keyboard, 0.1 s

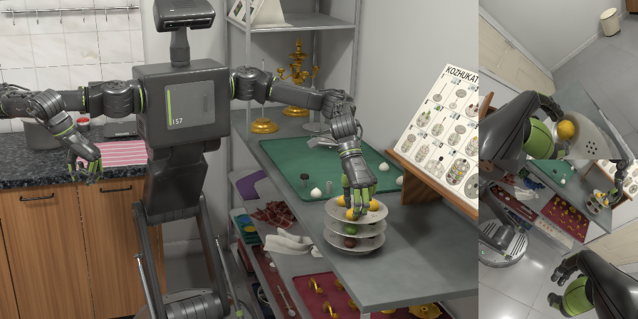R -429 578 1312, -23 97 -3, 96 23 16, 18, tips 15 31 124, 23 63 126, 6 63 125, -10 40 66, -21 39 60. L 299 662 1286, 1 100 -2, -29 2 96, 38, tips 15 -21 124, 24 -74 125, 7 -74 125, -10 -40 63, -21 -39 58. Base. Camera 800, 0 37 93, 100 1 0

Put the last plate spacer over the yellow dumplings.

R> x1 L> r4 ring 0 0 2
